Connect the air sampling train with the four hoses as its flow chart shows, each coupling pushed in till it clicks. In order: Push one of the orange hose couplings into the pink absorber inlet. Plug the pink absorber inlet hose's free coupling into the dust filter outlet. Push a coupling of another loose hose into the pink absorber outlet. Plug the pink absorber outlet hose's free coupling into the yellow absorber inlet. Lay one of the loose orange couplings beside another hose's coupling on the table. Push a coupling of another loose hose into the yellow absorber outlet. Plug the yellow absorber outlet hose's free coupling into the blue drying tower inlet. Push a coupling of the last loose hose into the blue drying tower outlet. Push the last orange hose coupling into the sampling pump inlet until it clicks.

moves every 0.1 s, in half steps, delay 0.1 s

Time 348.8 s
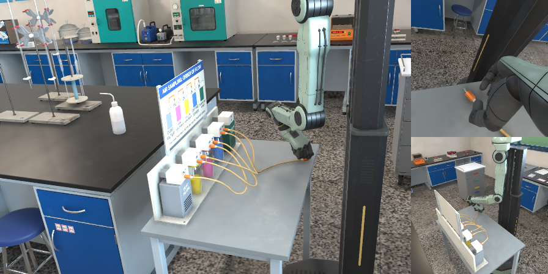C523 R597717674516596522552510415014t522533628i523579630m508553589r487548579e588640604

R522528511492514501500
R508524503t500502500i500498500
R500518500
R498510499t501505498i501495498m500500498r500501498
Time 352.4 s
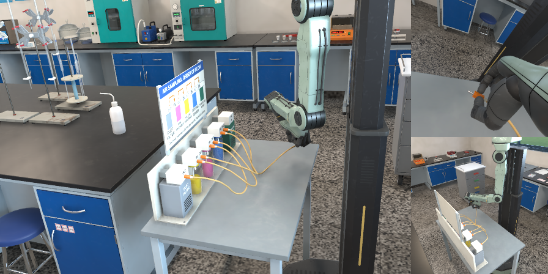C523 R594707683503597523576513436001t522541629i525568631m508554576r486552568e588640604

R475480521502464504500
R474480523500464503500
R473480525500464503500
R473480525503464502500
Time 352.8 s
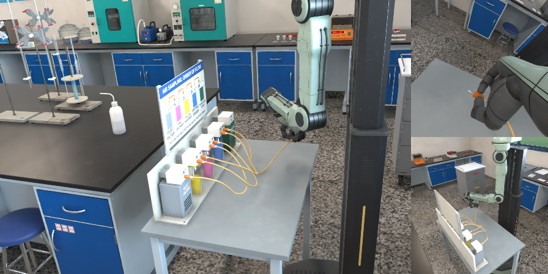C523 R588702688494597523590515460001t522541629i525568631m508554576r486552567e589640602

R472480522502464501500
R472480522502464501500
R471480524502464501500
R469480522502464501500
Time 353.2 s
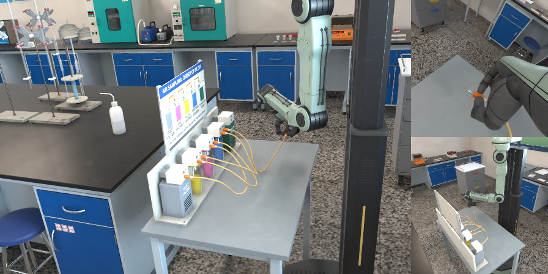C523 R581698693487597521598516487001t522541629i525568631m508554576r486552567e589640601

R469480522502464501500
R471480521502464501500
R469478522502464501500
R468480521503464500500
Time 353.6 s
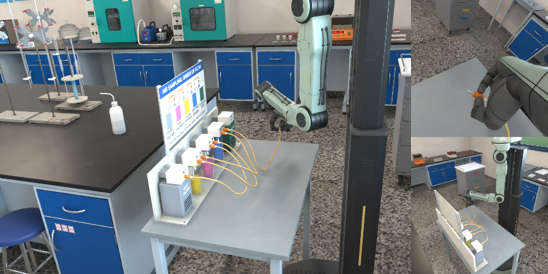C523 R574693698481597517597517515001t522541629i525568631m508554576r486552567e589640601

R468480521503464500500
R469480520503464500500
R466478520504464498500
R466478520504464498500
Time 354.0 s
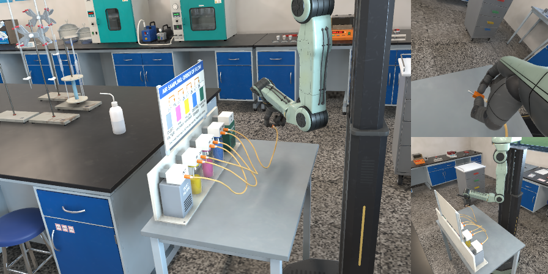C523 R567689703478597512590516542001t522541629i525568631m508554576r486552568e589640602

R464478519504464498500
R462480519504464498500
R462482519504464498500
R461484521504464498500
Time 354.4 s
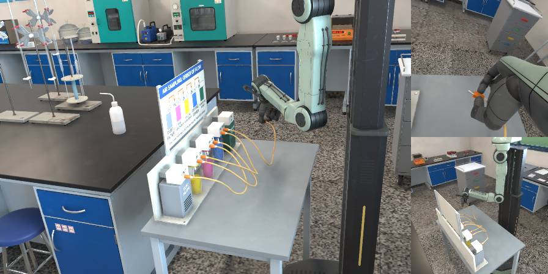C523 R558684707477597508575512565001t522541629i525568631m508554576r486552568e589640603

R456484520504464498500
R452488520505464496500
R448494522507464497500
R441500524507466497500
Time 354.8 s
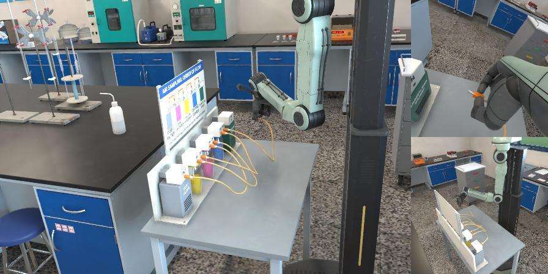C523 R549681711478597505554508584001t522541629i525568631m508554576r486552567e587640606

R435506525505470496500
R437512524504478498500
R444516519500488500500
R456512518500494500500
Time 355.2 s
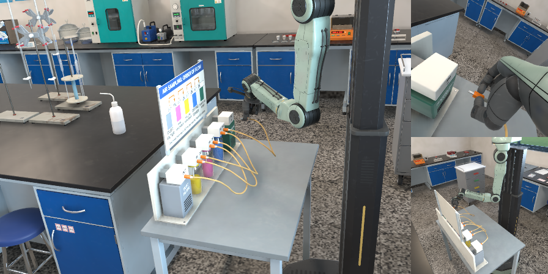C523 R535682717480598503533504594001t522541629i525568631m508554576r486552568e584639611

R469506512
R484502506
hold
hold
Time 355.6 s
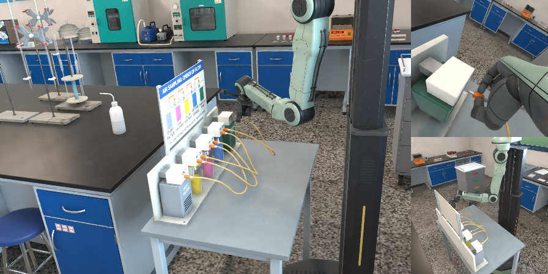C523 R527684719480598503531504595001t522541629i525568631m508554576r486552567e580639616

hold
hold
R496500502502502501500
R490500503502504501500
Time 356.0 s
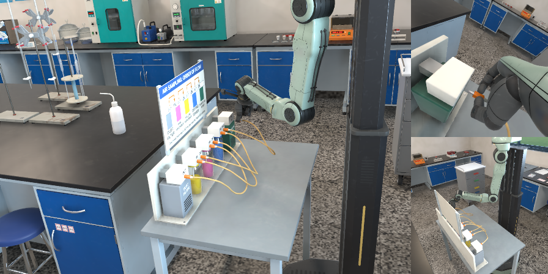C523 R528684719480598503531504595001t522541629i525568631m508554576r486552568e580639616

R488500504500504500500
R489500505
R490500503
R490500503
